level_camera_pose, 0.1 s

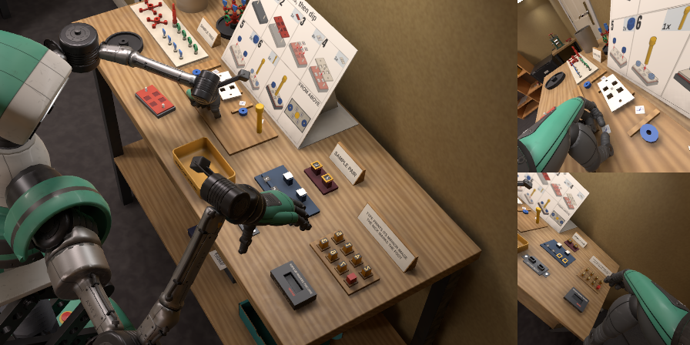R 32 1030 770, 0 100 0, 79 0 61, 96, tips 15 -12 123, 21 106 124, 4 106 125, -13 107 122, -28 104 102. L -103 1288 1368, 16 99 6, 34 0 -94, 4, tips 18 -33 106, 19 -59 108, 6 -44 69, -10 -40 61, -21 -40 55. Base. Camera 1292, 1 75 67, 100 -1 0
R508758442500600500579500561096t500500500i500500500m500500500r500500500l500500500 L474822592516599506534500406004t500500500i500500500m500500500r500500500l500500500 B500500500

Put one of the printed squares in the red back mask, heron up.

L474820592516599506534500406000t500491496i501509495m500500497r500499497l500500498
